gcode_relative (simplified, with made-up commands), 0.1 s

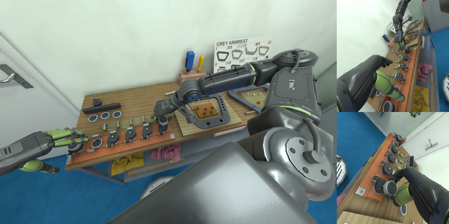R 369 -173 87, 16 -7 -98, 38 93 -1, 42, tips 15 19 124, 25 75 125, 6 76 125, -10 43 55, -22 42 50. L 335 170 196, 10 -29 -95, -33 89 -31, 96, tips 15 12 123, 21 -106 124, 4 -106 125, -13 -107 122, -28 -104 102. Base. Head -30 52. Camera 86 -37 551, 53 -31 -79, -50 -87 0

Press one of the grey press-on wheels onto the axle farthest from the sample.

T1 G91 G1 X-2.3 Y1.8 Z-0.8 A-0.1 B-0.1 C0.3 S26.8
